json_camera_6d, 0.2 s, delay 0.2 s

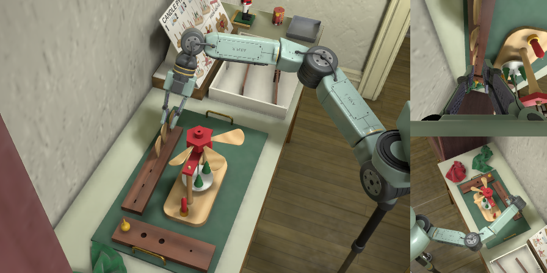R -108 -51 1323, -30 88 37, 95 32 0, 19. Base. Camera 1910, 3 -66 -75
{"arm": {"position": [-0.108, -0.051, 1.323], "rotation": [0.112, -0.347, 0.931, 0.948, 0.318, 0.004], "gripper": 0.019}, "base": [0.000, 0.000, 0.000]}

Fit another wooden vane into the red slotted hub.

{"arm": {"position": [-0.130, -0.032, 1.336], "rotation": [0.232, -0.299, 0.926, 0.947, 0.287, -0.145], "gripper": 0.019}, "base": [0.000, 0.000, 0.000]}
